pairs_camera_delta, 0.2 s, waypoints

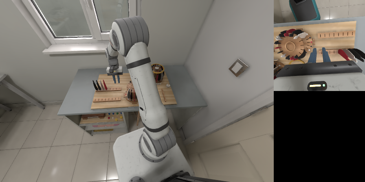R -159 -76 782, 2 76 65, -100 7 -5, 19. Base. Head -20 52. Camera 760, 0 -62 -78

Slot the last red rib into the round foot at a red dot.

position x=-50 y=-16 z=+15 rotation rx=+0.0 ry=-0.1 rz=+0.6
